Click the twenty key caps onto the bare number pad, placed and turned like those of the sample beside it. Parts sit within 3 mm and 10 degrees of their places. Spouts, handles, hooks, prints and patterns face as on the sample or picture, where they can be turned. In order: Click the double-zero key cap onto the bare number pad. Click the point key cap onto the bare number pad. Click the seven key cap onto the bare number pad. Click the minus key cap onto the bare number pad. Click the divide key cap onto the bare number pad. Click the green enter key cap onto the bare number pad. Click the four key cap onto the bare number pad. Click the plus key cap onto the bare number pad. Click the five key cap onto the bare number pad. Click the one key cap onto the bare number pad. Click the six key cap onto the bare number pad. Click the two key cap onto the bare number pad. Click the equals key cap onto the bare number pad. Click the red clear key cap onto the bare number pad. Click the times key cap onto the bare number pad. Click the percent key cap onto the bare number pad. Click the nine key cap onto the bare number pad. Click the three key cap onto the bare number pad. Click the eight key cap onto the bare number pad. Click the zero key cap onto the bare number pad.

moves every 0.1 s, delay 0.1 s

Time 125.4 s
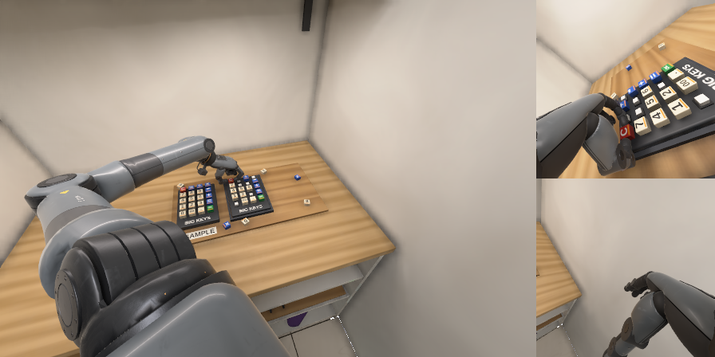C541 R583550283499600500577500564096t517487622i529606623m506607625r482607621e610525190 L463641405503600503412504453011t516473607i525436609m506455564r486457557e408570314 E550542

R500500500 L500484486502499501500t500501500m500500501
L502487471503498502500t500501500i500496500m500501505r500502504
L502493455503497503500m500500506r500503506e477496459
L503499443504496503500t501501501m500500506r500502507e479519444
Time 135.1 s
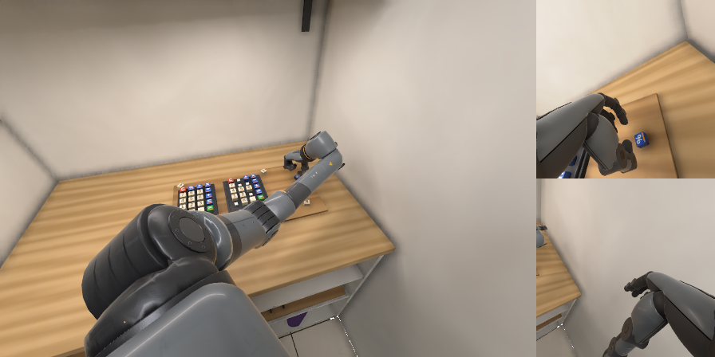C541 R583550283499600500577500564096t517487622i529606623m506607625r482607621e610525190 L530639416499600501566501425015t517475607i526432609m506456575r487460567e494603325 E550542

L501502500500499499500
L499500500
R500500500 L500499500
L501499500
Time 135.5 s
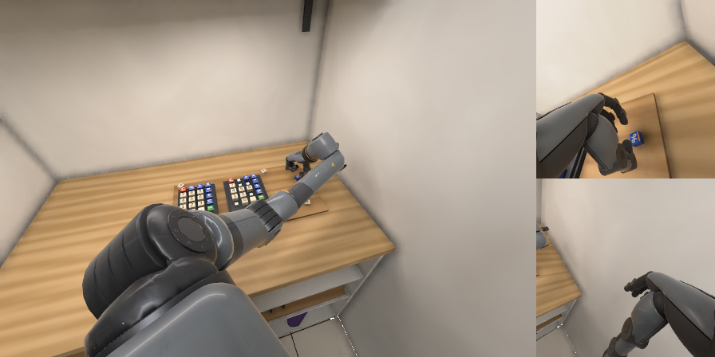C541 R583550283499600500577500564096t517487622i529606623m506607625r482607621e610525190 L531639416500600500567501426015t517475607i526432609m506456575r487460567e495602325 E550542

hold
hold
hold
L499508500500501500500
L499515500
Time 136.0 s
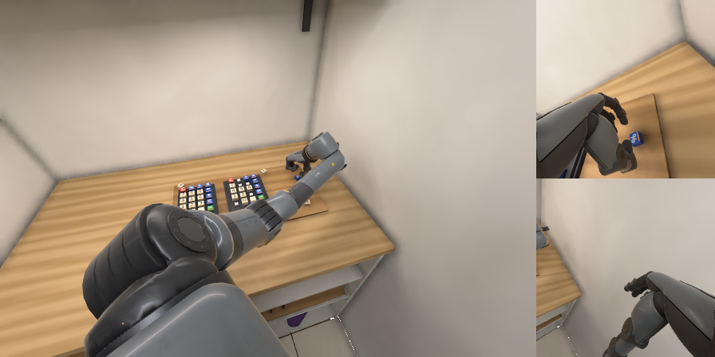C541 R583550283499600500577500564096t517487622i529606623m506607625r482607621e610525190 L531639416500600501567501426015t517475607i526432609m506456575r487460567e494602324 E550542

L499517499500501500500
L499514500t500498500i500503500
L499510500t500495500i499505500
R500500499 L500505499
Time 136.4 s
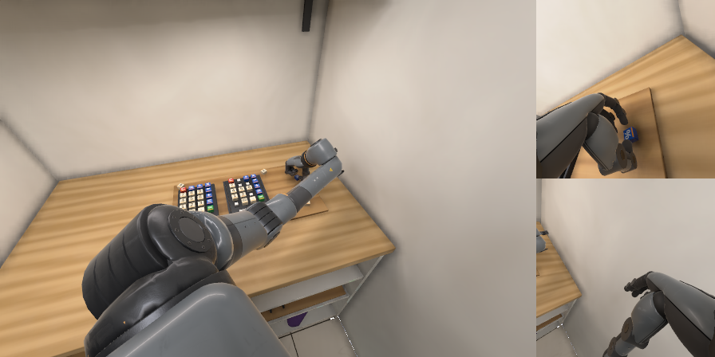C541 R583550283499600500577500564096t517487622i529606623m506607625r482607621e610525190 L531646416499600500566501425013t517474607i526433609m506456575r487460567e494603324 E550542

L500503499i499505500
Li500502500
Lt501499499i500504498r500500499
L500500500t501491496i499511494m500500497r500500497
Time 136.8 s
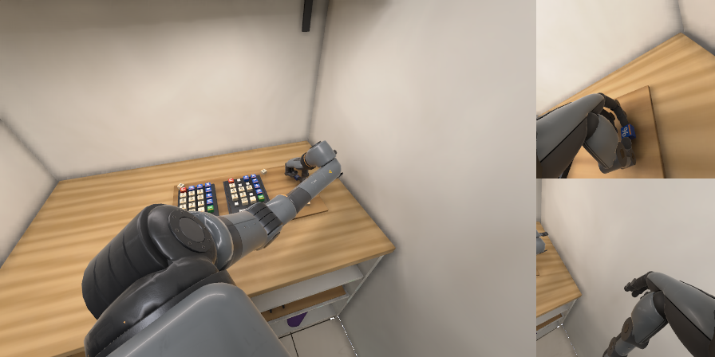C541 R583550283499600500577500564096t517487622i529606623m506607625r482607621e610526190 L531647416500600501566501425008t517471608i525437609m506456575r487460567e494604324 E550542

L500498500t503483492i499518489
L499493500500501500500t503480491i499518489m500500497r500500497
L493485499500507500500t503479490i498520488m500500497r500500497
L483478498500515500500m500500497r500500497
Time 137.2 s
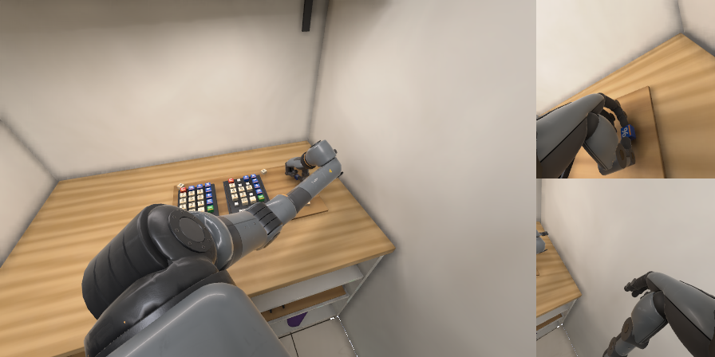C541 R583550283499600500577501564096t517487622i529606623m506607625r482607621e610525190 L530645416500600500564501423006t517470607i525438609m506456572r487460564e492605323 E550542

L469474496499527499500i498521487m500500497r500500497
L455475495499537499500m500500497r500500497e437522488
L447484494500544500500e427518485
L446494493500547500500t504480490i498519487m500500497r500499497e428510483
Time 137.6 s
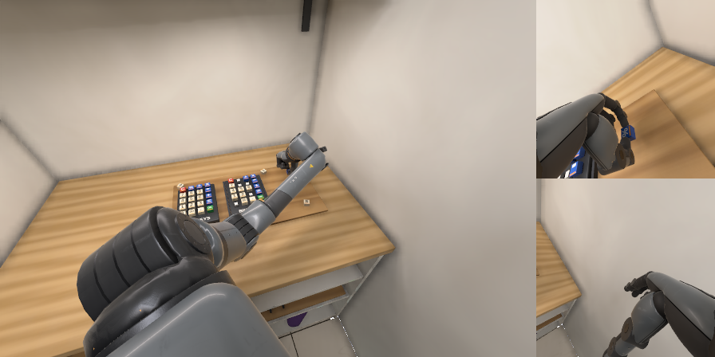C541 R583550283499600500577501564096t517487622i529606623m506607625r482607621e610526190 L515635414500600500526500403006t516470607i525439609m506456568r487460560e468614318 E550542

L445499493500548499500t504481491m500500497
L447499493499547499500i499518488m500500497
L446499493499547499500t504482491m500499498r500499499
L446499493499547499500i499518489
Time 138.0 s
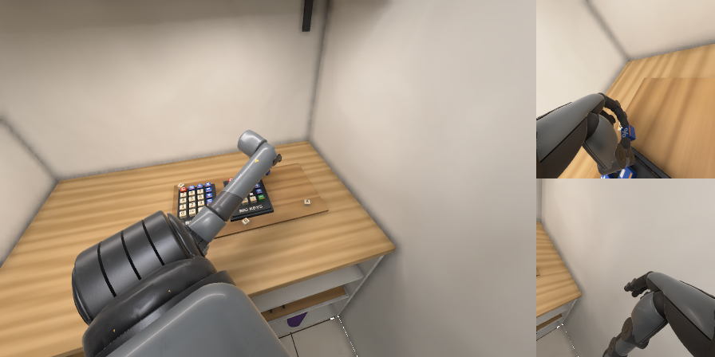C541 R583550283499600500577501564096t517487622i529606623m506607625r482607621e610525190 L492634411499600500456500410006t516470607i525439609m506456564r487459557e440611313 E550542

L451501494500542499500
L458503496500536499500
L473504498499524499500
L486504499499513499500t504483492i499517489r500499499
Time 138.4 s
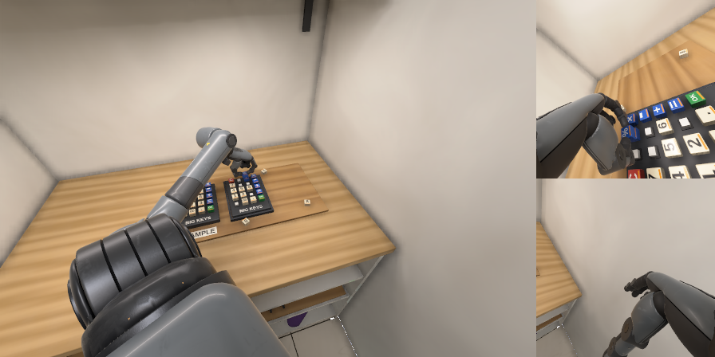C541 R583550283499600500577500564096t517487622i529606623m506607625r482607621e610526190 L473635408499600501414500449007t516470607i525439609m506455564r487458557e429603315 E550542

L495503499
hold
L500500500500500500500
L500500500
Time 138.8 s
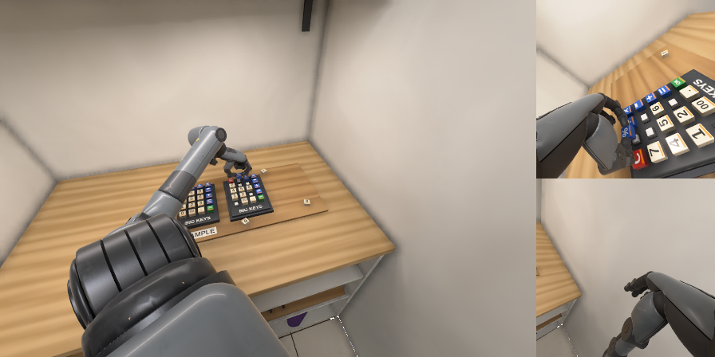C541 R583550283499600500577500564096t517487622i529606623m506607625r482607621e610525190 L471636408500600500410500456007t517470607i525439609m506455564r486457556e429602315 E550542

hold
hold
R500500500 L497505499501497498500
L496510498503495497500t502487494i499513492
L497509498t501495499i500505498
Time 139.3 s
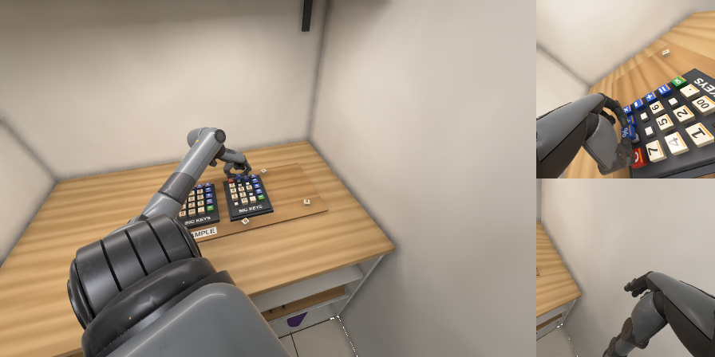C541 R583550283499600500577500564096t517487622i529606623m506607625r482607621e610525190 L470639408502600502412503452007t517470607i525439609m506455564r486457556e429604312 E550542

L499505499t500501500i500499500
L501505500t500502500
L501505500t500503500i500498500
L499505499t500503501i500498500
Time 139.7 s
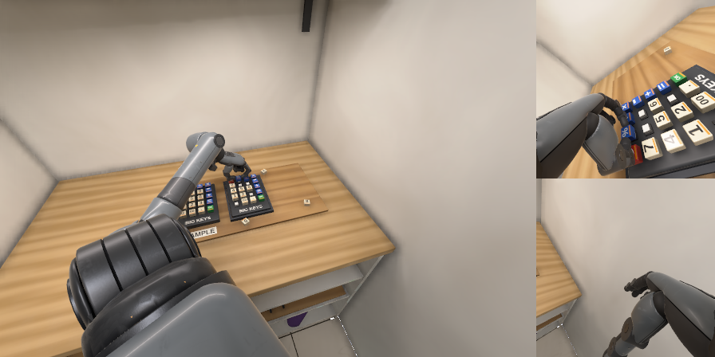C541 R583550283499600500577500564096t517487622i529606623m506607625r482607621e610526190 L470640408502600504413504452009t516471607i525438609m506455564r486457556e429604312 E550542

L498503499t500503501i500497500
L500498500498502501500t501504502i501496501
L501494500497505503500t501500501i500503499m500501511r500503511
L502493500t502490497i499512494m500501509r500503508
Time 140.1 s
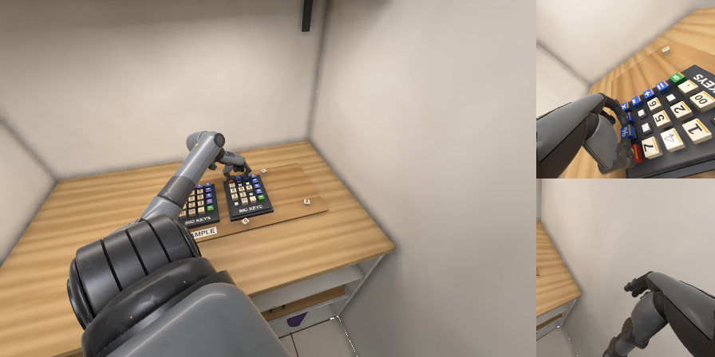C542 R583550283499600500577500564096t517487622i529606623m506607625r482607621e610525190 L470639408500600501411501455010t517472607i526436609m506456566r487458558e429603313 E550542

L501494500t503481492i499519489m500501504r500501504
Lt503479490i499518489m500500497r500500497
L500500500t499504503i500496505m500500503r500500503
Lt498505505
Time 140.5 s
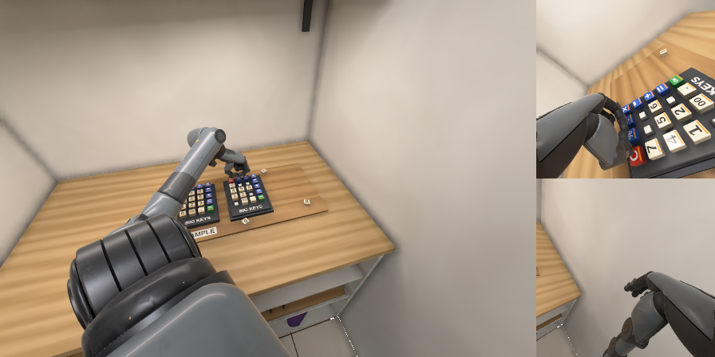C541 R583550283499600500577500564096t517487622i529606623m506607625r482607621e610525190 L470637408500600501410500456000t519460603i525448604m506456570r487460562e429602314 E550542

Lt499507504i500496504
Lt501495498i500506497m500500499r500499500
Lt500499501i500499501m500500501r500500501
L500502499t500499501
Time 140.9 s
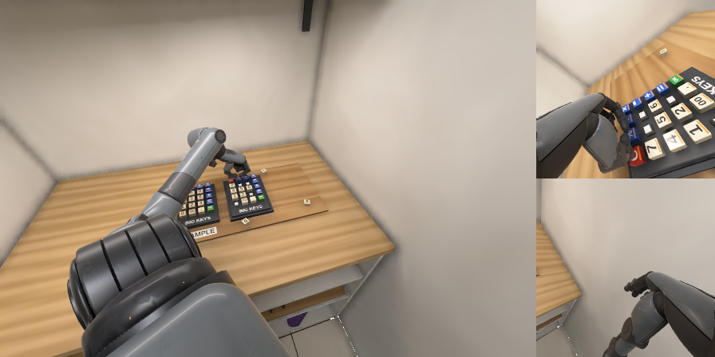C541 R583550283499600500577500564096t517487622i529606623m506607625r482607621e610525190 L470638408500600501410500456000t518462606i524448606m506456574r487459566e429602314 E550542

L500504499m500500501
L500503500499501500500
L500503500
L500506500500500500500
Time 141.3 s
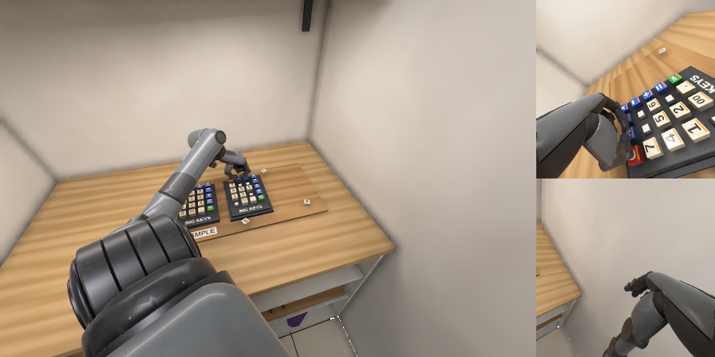C541 R583550283499600500577500564096t517487622i529606623m506607625r482607621e610525190 L470639408500600500410500456000t518463608i525443609m506456575r487460567e429602314 E550542

L500510499
L500513499
L500515499
L500516499i500500501
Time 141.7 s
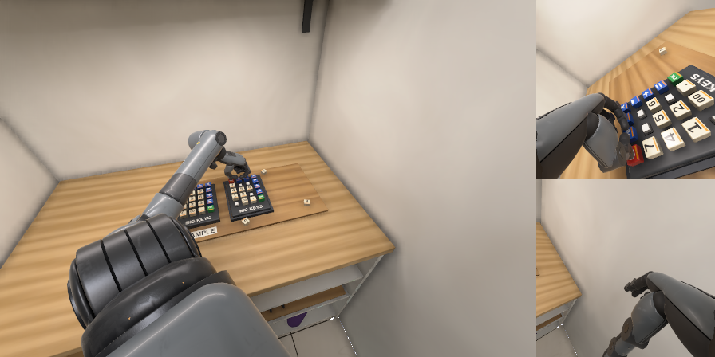C541 R583550283499600500577500564096t517487622i529606623m506607625r482607621e610526191 L470640409500600501410501456000t517464606i525443608m506456575r487460567e429603315 E550542

hold
hold
L499508499t499500503i500500502
L499502499t499505503i500495502
L500498500t500513503i501487502
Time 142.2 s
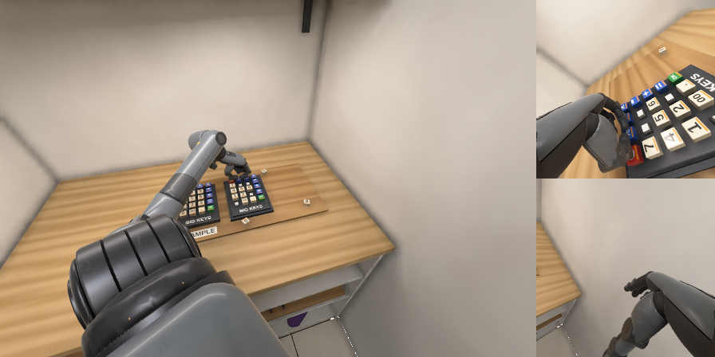C541 R583550283499600500577500564096t517487622i529606623m506607625r482607621e610526191 L470639408500600501410501456000t517464607i525443608m506456575r487460567e429603315 E550542

L498495499t500517504i502484502
L489493498500496500500t500517503i501488500
L476493497500492500500t500505499i500498499
L460493496500487500500t500498498i500503499
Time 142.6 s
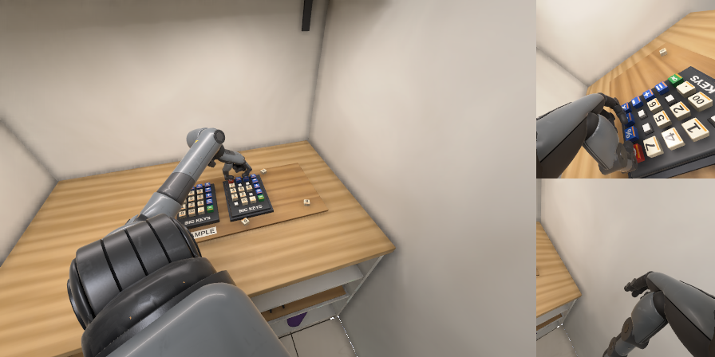C541 R583550283499600500577501564096t517487622i529606623m506607625r482607621e610525190 L467637407500600500412500452022t517480610i526428610m506456575r487460567e427602312 E550542

L448494495500483500500t500495498
L441497494500480500500
L439499493500480500500t500498499
L439500493500480500500
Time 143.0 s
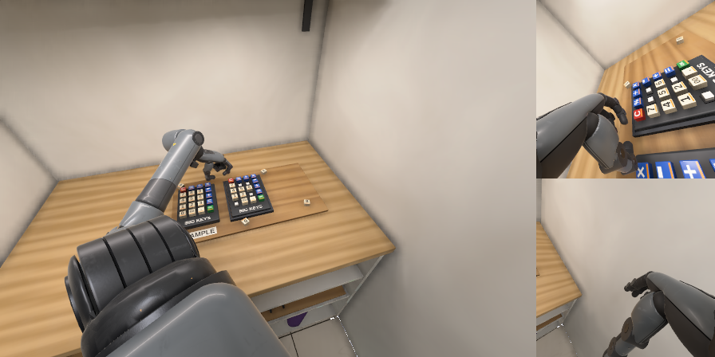C541 R583550283499600500577500564096t517487622i529606623m506607625r482607621e610525190 L444636405500600500427500431016t517476608i526432609m506456575r487460567e420603303 E550542

L441501494500480500500
L443504494500480501500
L450506495500483501500
L465508496500489500500
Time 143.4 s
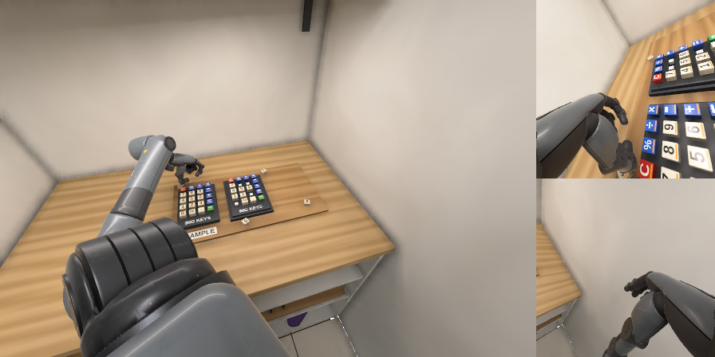C541 R583550283499600500577500564096t517487622i529606623m506607625r482607621e610525190 L419636403500600500451500413015t517476607i526432609m506456575r487460567e416602296 E550542

L481507498500494500500
L493504499500497501500
L499501500
hold
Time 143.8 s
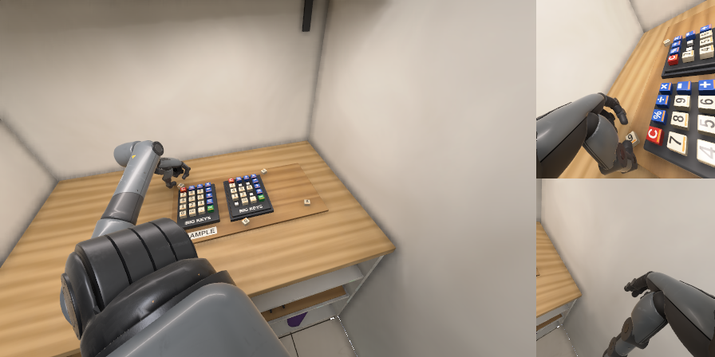C541 R583550283499600500577500564096t517487622i529606623m506607625r482607621e610525190 L411639402500600500459500409015t517476607i526432609m506456575r487460567e416603295 E550542

hold
hold
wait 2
L501500500
hold
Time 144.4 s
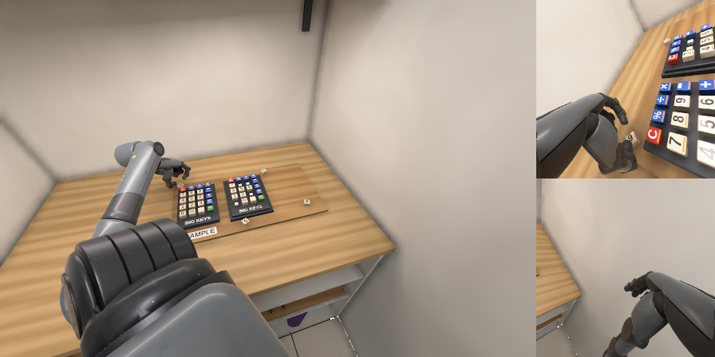C541 R583550283499600500577500564096t517487622i529606623m506607625r482607621e610525190 L411639402500600500458500409015t517476607i526432609m506456575r487460567e416603295 E550542

hold
hold
L497507504
L494514507500499500500
L495516505
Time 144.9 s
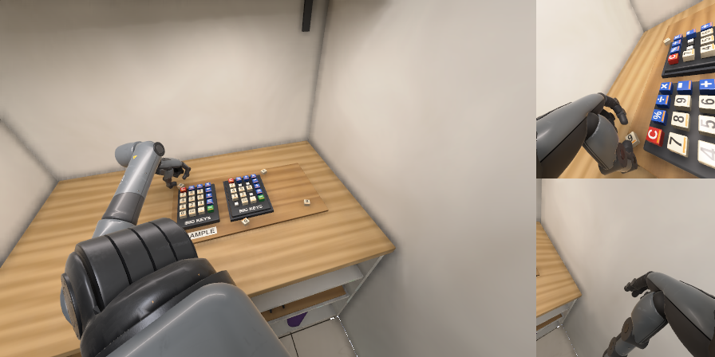C541 R583550283499600500577500564096t517487622i529606623m506607625r482607621e610526190 L410641403500600500459500409015t517476607i526432609m506456575r487460567e416603297 E550542

L498515502t500498500i500503500
L500510500t500493500i499508500
L500504499t500496500i500502499
Lt501492497i500508496m500500498r500500498
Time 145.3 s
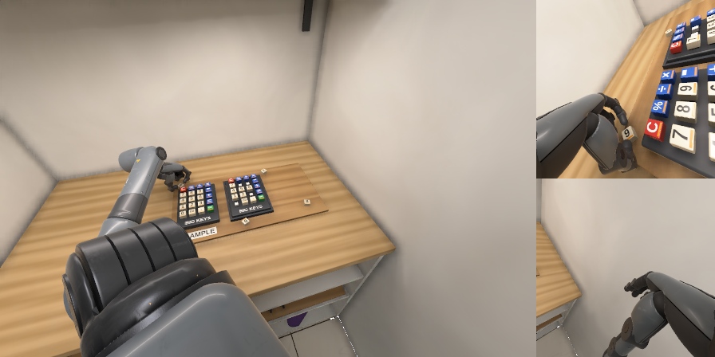C541 R583550283499600500577500564096t517487622i529606623m506607625r482607621e610525190 L410646404500600500459500409009t517472608i525436609m506456575r487460567e417603297 E550542

L500501500t500501499i500503499m500499500r500500499
Lt500496498i499508498m500500498r500500498
L500501500t501496499m500500498r500500498
L500498500m500500497r500500497
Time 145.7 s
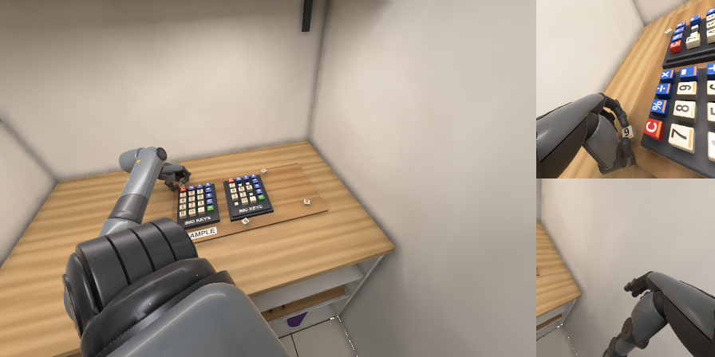C541 R583550283499600500577500564096t517487622i529606623m506607625r482607621e610525190 L410646404500600500459500409007t517471606i525439608m506456573r487460565e417603297 E550542

L501495500t501494499m500500497
L508486500500497500500t501493498i499507497r500499498
L519478499500493500500t501491497i499508497
L536474498500487500500
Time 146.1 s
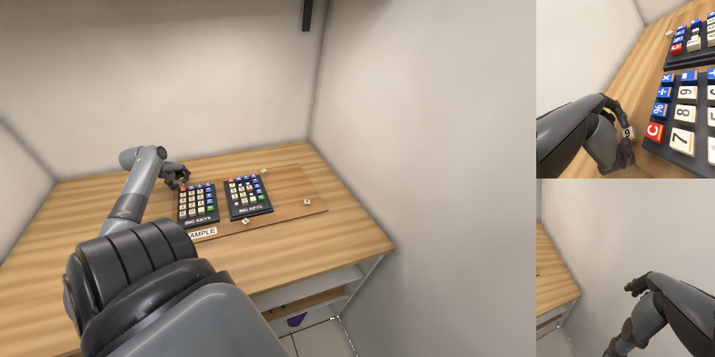C542 R583550283499600500577500564096t517487622i529606623m506607625r482607621e610525190 L412642404500600500462500407007t517471608i525440608m506456570r487459562e418604295 E550542

L550476498499482500500t502489496i499510496m500500499r500500499e516517494
L559485499499479500500e524521498
L562496499500478500500t502487495i499512494m500500498r500500498e529521501
L562501499500478500500t502486494
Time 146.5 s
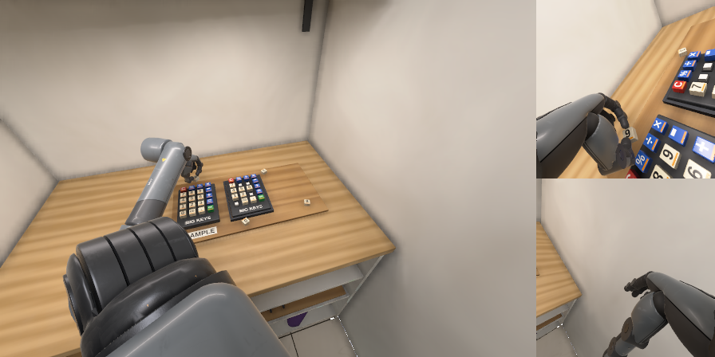C541 R583550283499600500577500564096t517487622i529606623m506607625r482607621e610525190 L434634403500600500489500401006t517471608i525440610m506456569r487459561e427612294 E550542

L562500498500477500500i499513493m500500498r500499498
L562500498500477500500t502485493i499514492m500500498r500499498
L561500498500478501500m500500497r500499498
L555502499499480501500r500499498
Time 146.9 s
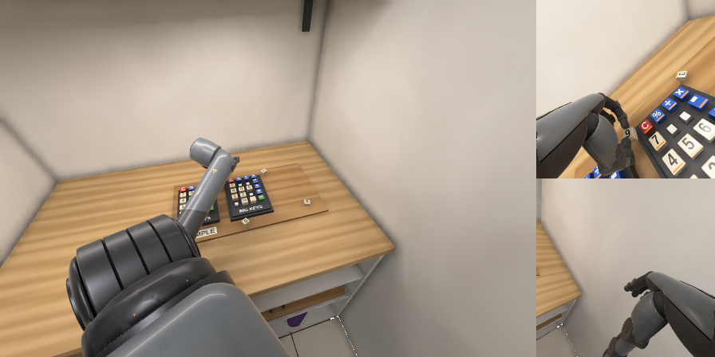C541 R583550283500600500577500564096t517487622i529606623m506607625r482607621e610525190 L461634402500600501522501403006t517471608i525440610m506456567r487458559e443619299 E550542

L546503499499483500500t502486494i499513492m500499498
L530504499500488500500t502487494m500499498r500500499
L516503499500494500500r500500499
L505502499i499512493
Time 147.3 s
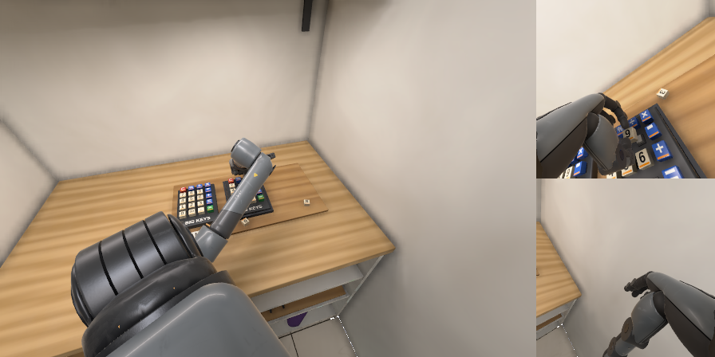C541 R583550283499600500577500564096t517487622i529606623m506607625r482607621e610525190 L478635401500600500544500410007t517471608i525440610m506455564r486457557e454620303 E550542

L500501500t502488495
L499501500500500500500
L500500500
hold
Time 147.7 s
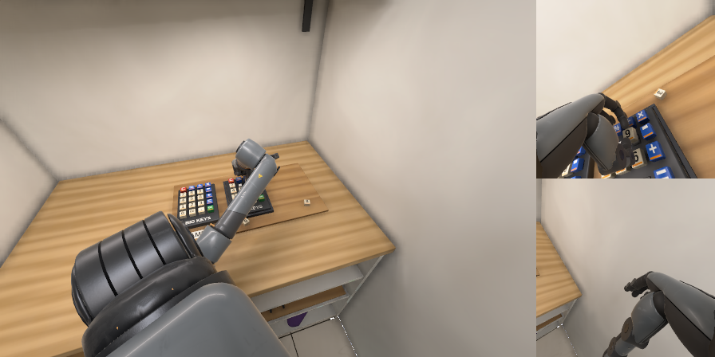C541 R583550283499600500577500564096t517487622i529606623m506607625r482607621e610525190 L478636401500600500544500410007t517471608i525440610m506455563r486457557e454620303 E550542

hold
hold
L499503500499499498500
L498506500498498496500t502491496i500509495
L498507500499498497500t501497499i500503499
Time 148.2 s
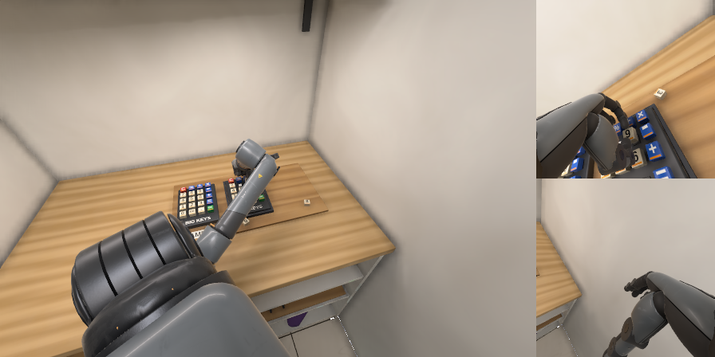C541 R583550283499600500577500564096t517487622i529606623m506607625r482607621e610526190 L478636401502600499545498411007t517471608i525440610m506455563r486457557e455621303 E550542

L499507500t500501500i500499500
L500506500t500502500
L500505500t500503500i500497500
L500503499t500504500i501495500m500500501r500500501
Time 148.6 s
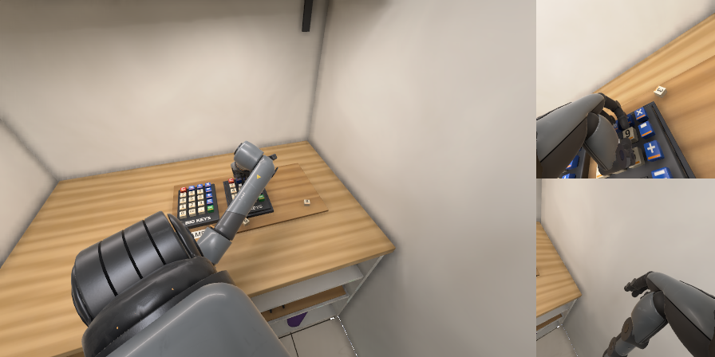C541 R583550283499600500577500564096t517487622i529606623m506607625r482607621e610526190 L478639402504600499546497411008t517472608i525440609m506455563r486457557e455621302 E550542

L501501498
L501498499500501502500i501492501m500501505r500502504
L501496500501502504500t501497500i500502501m500501511r500502509
L500495500t501490499i500505500
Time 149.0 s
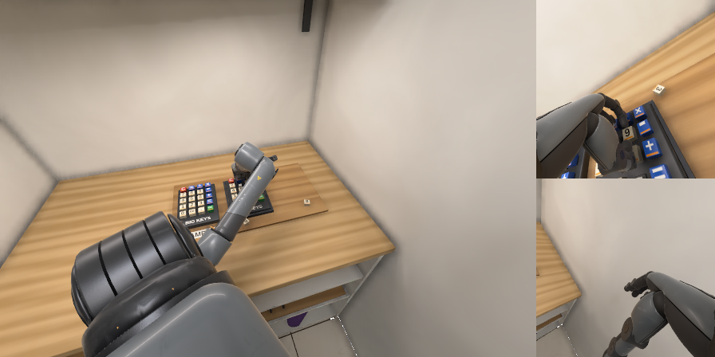C541 R583550283499600500577500564096t517487622i529606623m506607625r482607621e610526190 L478638401502600499545498411014t517475608i526435609m506456566r487459559e454621302 E550542

Lt500489499i499506499
Lt500496499i500505499r500500502
L500501500
L500502500t500502500
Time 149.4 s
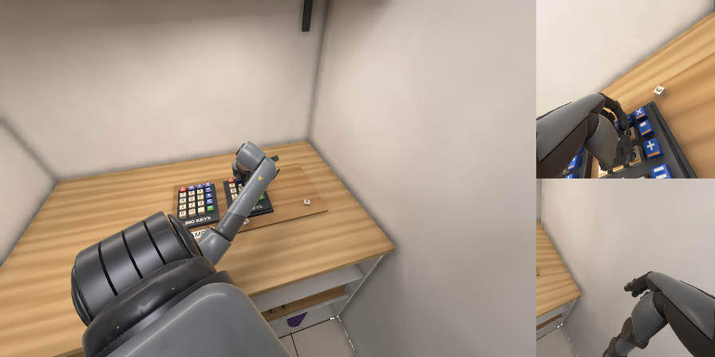C541 R583550283499600500577500564096t517487622i529606623m506607625r482607621e610525190 L478638401500600500545500411001t517466607i525441609m506456575r487459566e454621302 E550542

L500502500t500500501i500501500
Lt500498500
Lt500500499i500501500
L500500500t501495498i500505498m500500498r500500499
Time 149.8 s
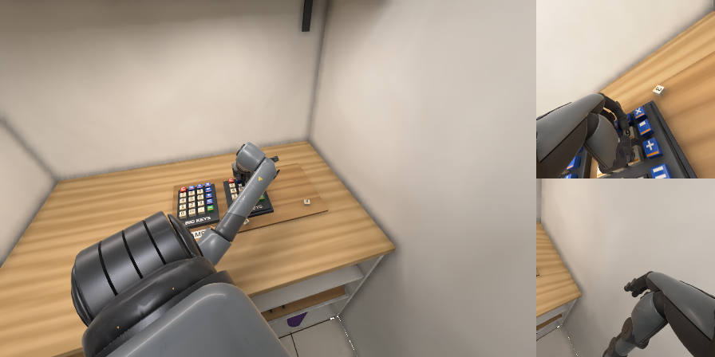C541 R583550283499600500577500564096t517487622i529606623m506607625r482607621e610525190 L478638401500600500545500411000t517466607i525443609m506456575r487460566e454621302 E550542

L500502500t500499500i500501500m500501500r500500501
L500506500t501495499i500503498m500500499r500500499
L500509500t499500501i500497501m500500501r500500501
L500512499i500497502
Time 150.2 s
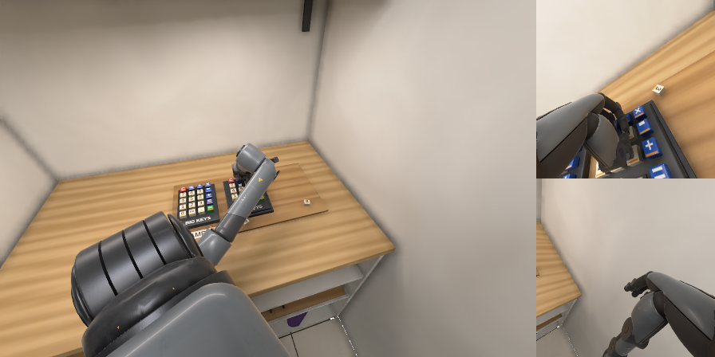C541 R583550283499600500577500564096t517487622i529606623m506607625r482607621e610526190 L478639401500600500545500411000t518462605i525447606m506456574r487460566e454621302 E550542

L500514499t499502503i500496503
L500514500i500496503
Lt499503504i500495504
Lt499504504
